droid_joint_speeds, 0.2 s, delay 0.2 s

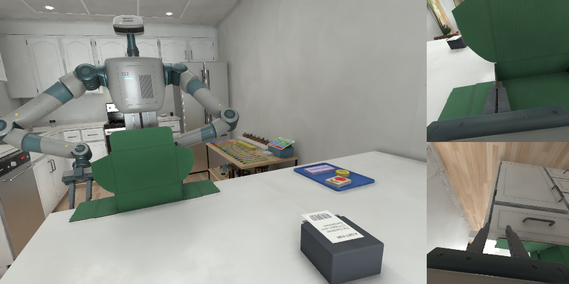R joints 27 58 -82 125 -12 -68 -87, 485 -297 911, 71 -3 -71, 5 100 0, 46. L joints 48 30 -99 111 -17 -81 -81, 607 86 959, 86 -4 -50, -5 -100 0, 2. Torso joints 929. Base. Camera 1424 -58 1325, -92 33 -22, 35 93 -6

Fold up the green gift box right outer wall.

[0.38, 0.10, 0.20, 0.29, 0.86, 0.06, -0.11, 0.64, 0.00, 0.00, 0.00, 0.00, 0.00, 0.01, 0.00, 1.00, 0.000, 0.000, 0.000, 0.00]
